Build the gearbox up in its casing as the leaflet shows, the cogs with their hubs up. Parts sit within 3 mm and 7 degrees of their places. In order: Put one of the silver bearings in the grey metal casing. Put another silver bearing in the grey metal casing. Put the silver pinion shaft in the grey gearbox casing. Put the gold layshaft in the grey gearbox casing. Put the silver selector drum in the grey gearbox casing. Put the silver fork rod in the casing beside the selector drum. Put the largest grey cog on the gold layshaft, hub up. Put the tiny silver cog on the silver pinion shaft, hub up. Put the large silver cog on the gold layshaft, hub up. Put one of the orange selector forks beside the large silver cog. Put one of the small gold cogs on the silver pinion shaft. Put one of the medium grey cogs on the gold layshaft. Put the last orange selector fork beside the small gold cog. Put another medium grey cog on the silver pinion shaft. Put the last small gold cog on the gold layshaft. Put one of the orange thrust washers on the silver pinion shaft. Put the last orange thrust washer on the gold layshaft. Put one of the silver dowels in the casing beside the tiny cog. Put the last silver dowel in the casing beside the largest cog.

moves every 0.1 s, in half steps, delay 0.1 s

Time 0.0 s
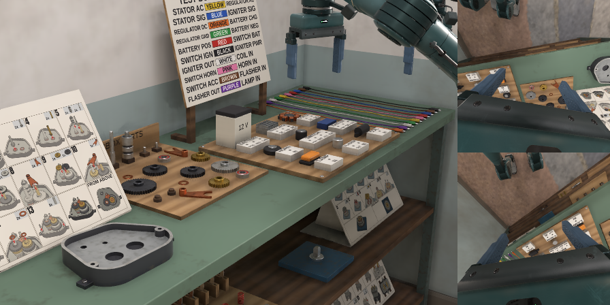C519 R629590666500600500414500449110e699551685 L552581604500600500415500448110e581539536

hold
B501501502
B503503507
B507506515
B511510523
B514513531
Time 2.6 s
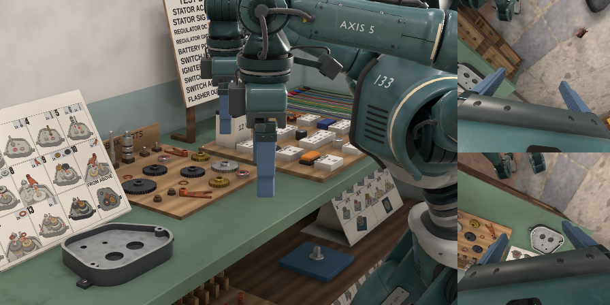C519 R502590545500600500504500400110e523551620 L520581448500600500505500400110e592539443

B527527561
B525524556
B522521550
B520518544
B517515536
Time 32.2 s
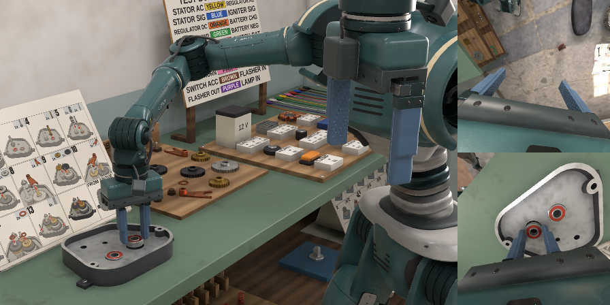C519 R459650547500600501414501449033e485572613 L542558407500600500534500406110e614516422

R500504500
hold
R500504500
hold
R500506500
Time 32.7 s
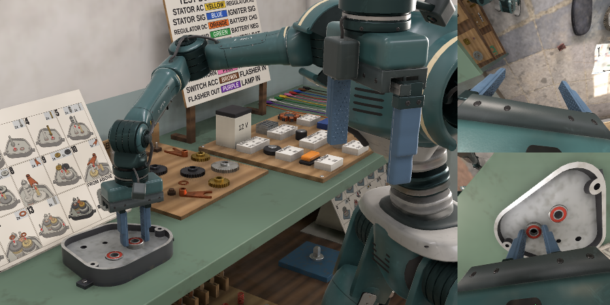C519 R459651547500600502414501449033e484572612 L542558407500600500534500406110e614516422

R500510500
R500508500
hold
hold
R500500500500500500510
hold
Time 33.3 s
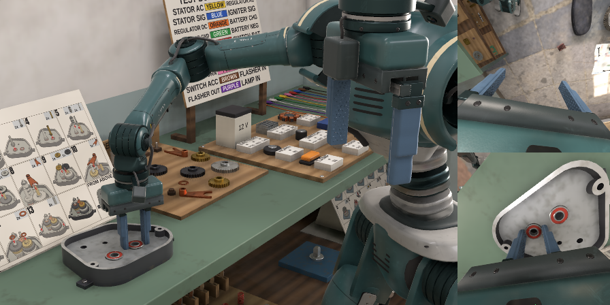C519 R459653547500600502414501449033e484573611 L542558407500600500534500406110e614516422

hold
hold
R501498502
R500486506
R500472515500498500500
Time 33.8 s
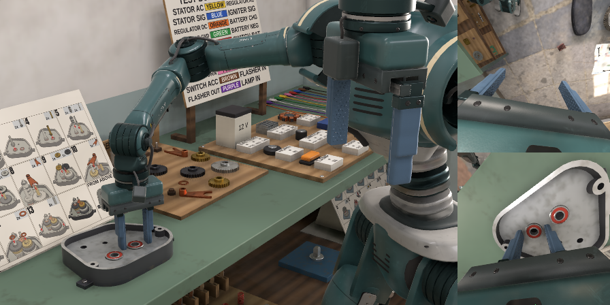C519 R459652547500600502414501449043e484573612 L542558407500600500534500406110e614516422

R498470538500494500500
R497474564501490502500
R499474584503486503500
R499472600503482503485
R498472602503482503500
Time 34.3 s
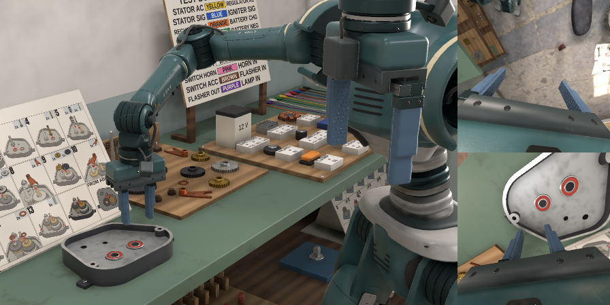C519 R459645563498600503419500441043e488568624 L542558407500600500534500406110e614516422

R496474605505482502500
R498474602505482502500
R496472603503482503500
R494472604503482503500
R491472602503482503500
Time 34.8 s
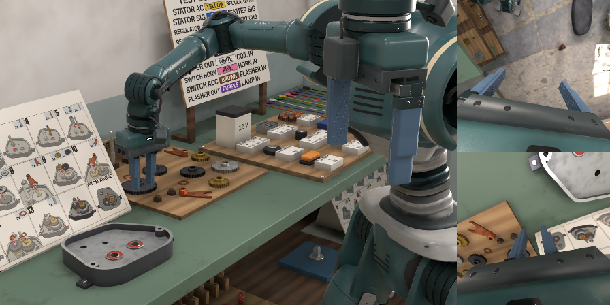C519 R458637591495600505430500428028e501563645 L542558407500600500534500406110e614516422

R482474602503480503500
R475476598503480503500
R463476597503482503500
R451476593503482503500
R440480586504484505500
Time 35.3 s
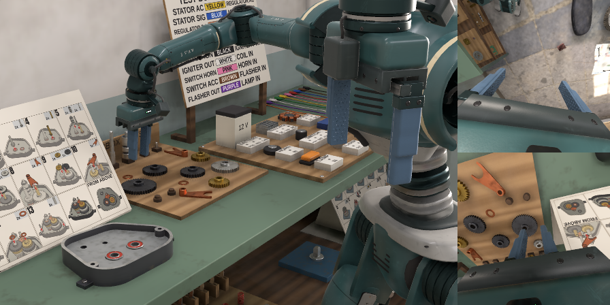C519 R451630618491599506444500417028e515561657 L542558407500600500534500406110e614516422

R430482579504484505500e489492494
R420486570504484505500e472492483
R414488560504486505500e459496473
R412492550501488504500e450500462
R412494539501490504500
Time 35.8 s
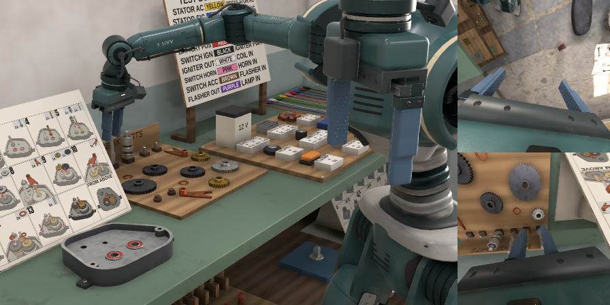C519 R433626636487599507455500411028e511560654 L542558407500600500534500406110e614516422

R426502525501490504500
R441512515501490504500
R462516507503490501500
R476516499503492501500
R488514496501494502500
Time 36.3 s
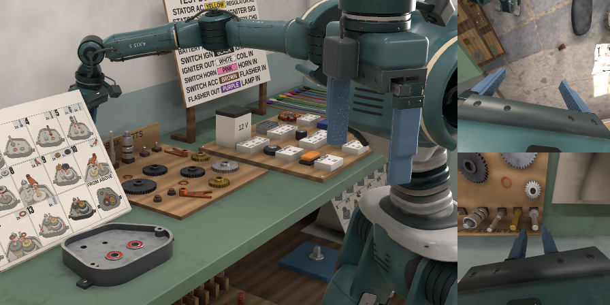C519 R415627643485599506465501406028e498562641 L542558407500600500534500406110e614516422

R493510499
hold
hold
hold
hold
hold
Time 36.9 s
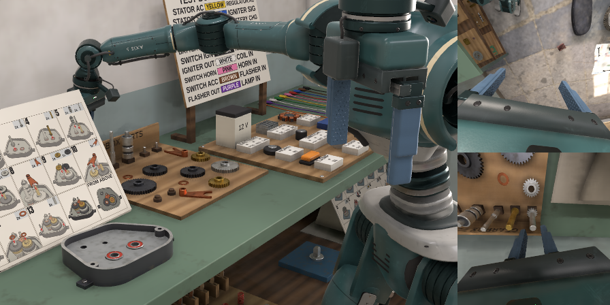C519 R414629643484598506466500406028e497563639 L542558407500600500534500406110e614516422

R498510501500498500500
R499520503
R498524501
R500524500
R500522500
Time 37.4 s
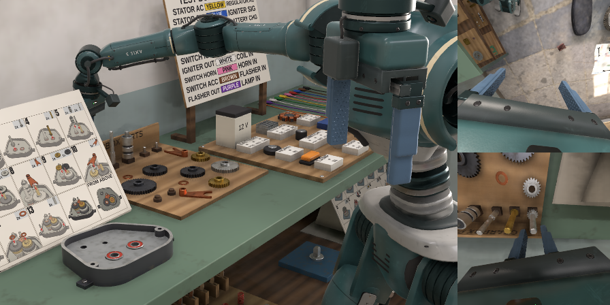C519 R414633643484598506467500405028e496564639 L542558407500600500534500406110e614516422

R500518500
R500512500
R500508500
R500504500
hold
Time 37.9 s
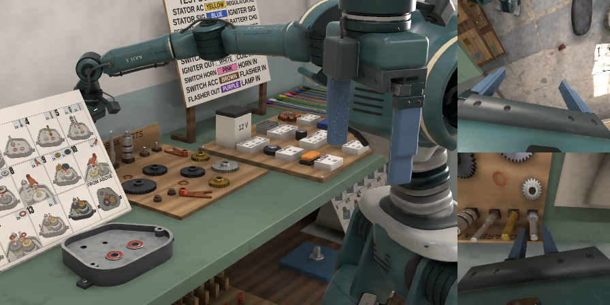C519 R414637643484598506467500406028e496566638 L542558407500600500534500406110e614516422

hold
R500500500
hold
hold
R500500500500500500472
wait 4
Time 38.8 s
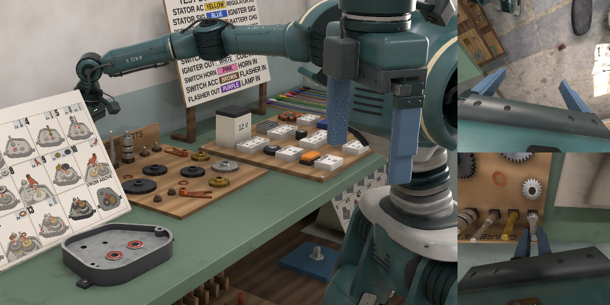C519 R414637643484598506467500406014e496566638 L542558407500600500534500406110e614516422

hold
R500494500
R500482500
R511472496
R537472490500498500500
R562472484500494500500
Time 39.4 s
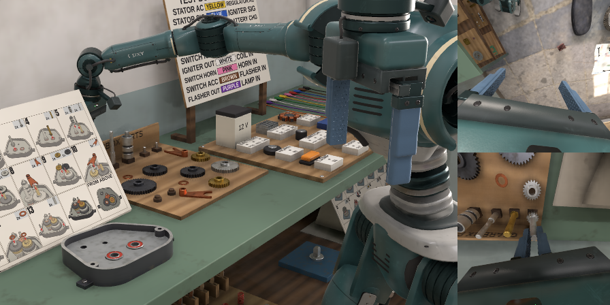C519 R416633642484598506467501405014e497565639 L542558406500600500534500406110e614516422

R580470475500492500500
R590468462500492500500
R593470452499490498500
R582474441499490498500
R573476430499492498500
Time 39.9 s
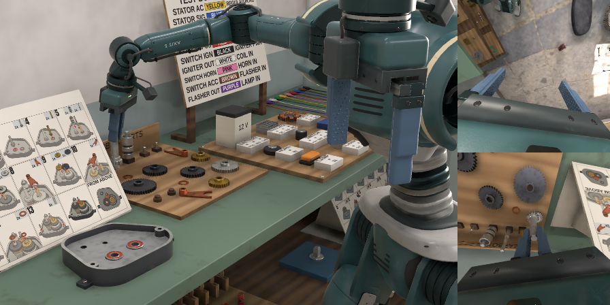C519 R438626633483598505475501403014e514560656 L542558407500600500534500406110e614516422

R562482417499494498500
R549488407499496498500
R533494399499496498500
R518496394e453494469 Le500500500
R507500394498500501500e443492458
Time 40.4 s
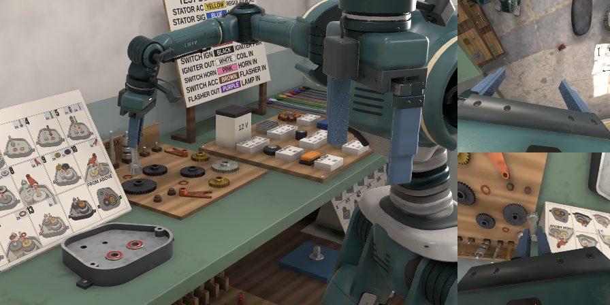C519 R451622611483598504480501402014e516560657 L542558407500600500534500406110e614516422

R499502390e436494448
R498506391e433500439
R496504394500502500500e435502433
R496504394e439500427
R495504395e444496425
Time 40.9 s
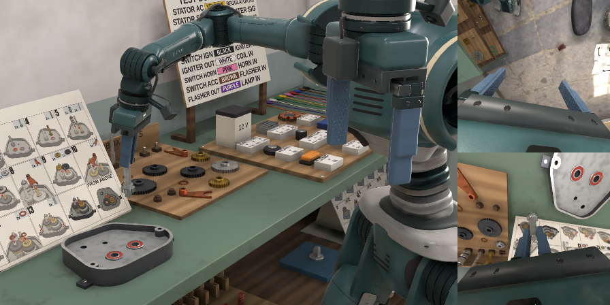C519 R451624580483598505478501402014e499559643 L542558407500600500534500406110e614516422

R495502395
R497502396500502500500
R499508395500504500500
R499514399500506500500
R500520414498508501500
